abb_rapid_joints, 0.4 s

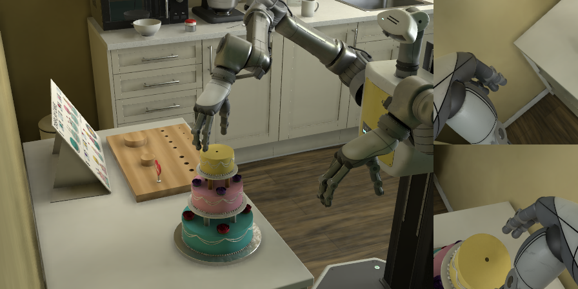R joints 122 35 -96 90 101 -47 43, 667 124 314, 0 0 -100, 75 66 0, 91, tips 10 -2 134, 26 103 136, 7 107 136, -10 43 71. L joints 83 119 -64 103 -71 69 -172, 463 500 343, 1 0 -100, -100 0 -1, 104, tips 9 10 133, 25 -112 135, 6 -113 135, -11 -113 131. Torso joints 583. Base. Camera 956 1390 947, -20 -87 -45, -97 23 -1
T_ROB_R: MoveAbsJ [121.9,34.7,-95.6,90.2,100.7,-47.3,42.5], vmax, fine, tool0;
T_ROB_R: g_MoveTo 90.8;
T_ROB_R: Set_thumb [10.0,-1.9,134.2];
T_ROB_R: Set_index [25.8,103.5,136.0];
T_ROB_R: Set_middle [7.1,106.7,135.5];
T_ROB_R: Set_ring [-10.4,43.1,71.0];
T_ROB_L: MoveAbsJ [82.7,119.2,-64.3,103.2,-71.2,69.0,-172.1], vmax, fine, tool0;
T_ROB_L: g_MoveTo 103.7;
T_ROB_L: Set_thumb [8.8,9.9,133.1];
T_ROB_L: Set_index [24.9,-112.5,134.8];
T_ROB_L: Set_middle [6.5,-112.6,135.3];
T_ROB_L: Set_ring [-11.4,-113.2,131.3];
Set_torso [583.0];
Set_base [0.0,0.0,0.0];

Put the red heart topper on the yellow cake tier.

T_ROB_R: MoveAbsJ [120.7,41.9,-100.5,93.4,98.1,-46.2,45.6], vmax, fine, tool0;
T_ROB_R: g_MoveTo 60.0;
T_ROB_R: Set_thumb [13.0,14.0,133.9];
T_ROB_R: Set_index [25.8,87.0,135.7];
T_ROB_R: Set_middle [7.1,89.0,135.2];
T_ROB_R: Set_ring [-10.4,43.8,70.6];
T_ROB_L: MoveAbsJ [82.7,119.1,-64.2,103.0,-71.2,69.1,-172.2], vmax, fine, tool0;
Set_base [0.2,0.0,0.0];
